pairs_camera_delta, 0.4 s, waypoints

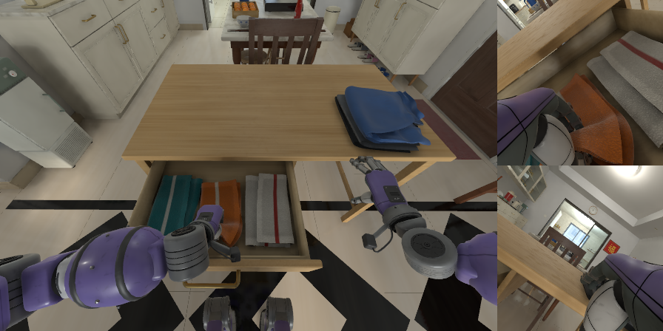R 309 45 501, 1 -4 100, 0 -100 -4, 96, tips 15 -12 123, 21 105 124, 4 106 125, -12 107 122. L -91 190 515, 0 63 78, 0 78 -63, 20, tips 14 -32 123, 21 -69 123, 4 -66 124, -13 -63 122. Base. Head 0 54. Camera 1214, 0 -58 -81

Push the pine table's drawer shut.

R: thumb thumb_x=+0 thumb_y=+0 thumb_z=+0 index index_x=+0 index_y=+0 index_z=+0 middle middle_x=+0 middle_y=-1 middle_z=+0 ring ring_x=+0 ring_y=+0 ring_z=+0 | L: position x=+0 y=+2 z=-9 rotation rx=-7.6 ry=+0.0 rz=+0.0 grip=+20 thumb thumb_x=+1 thumb_y=+14 thumb_z=+1 index index_x=+0 index_y=-6 index_z=+2 middle middle_x=+0 middle_y=-9 middle_z=+1 ring ring_x=+0 ring_y=-13 ring_z=+0 | base forward=+0 left=+0 turn_left=+0.0
